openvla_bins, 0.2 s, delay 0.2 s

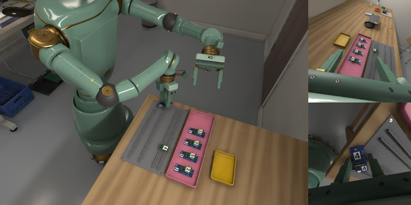R 53 -3 962, -4 82 57, 49 51 -71, 41. L 204 -69 792, -18 95 -24, -98 -15 14, 81. Camera 732, 0 -67 -74

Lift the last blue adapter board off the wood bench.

128 128 128 129 128 128 78 128 128 128 128 128 128 188
